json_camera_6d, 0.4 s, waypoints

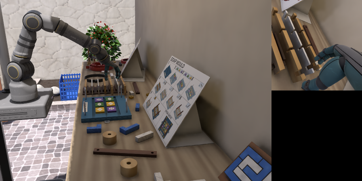R -137 -74 1409, -1 95 31, 80 -18 57, 56, tips 12 5 105, 18 73 105, 3 73 105. Base. Camera 490, 0 -95 -32
{"arm": {"position": [-0.137, -0.074, 1.409], "rotation": [-0.596, -0.254, 0.761, 0.803, -0.179, 0.569], "gripper": 0.056, "thumb": [0.012, 0.005, 0.105], "index": [0.018, 0.073, 0.105], "middle": [0.003, 0.073, 0.105]}, "base": [0.000, 0.000, 0.000]}

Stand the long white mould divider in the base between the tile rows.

{"arm": {"position": [-0.122, -0.116, 1.515], "rotation": [-0.177, -0.306, 0.935, 0.984, -0.059, 0.167], "gripper": 0.055, "thumb": [0.012, 0.005, 0.105], "index": [0.018, 0.073, 0.105], "middle": [0.003, 0.073, 0.105]}, "base": [0.000, 0.000, 0.000]}
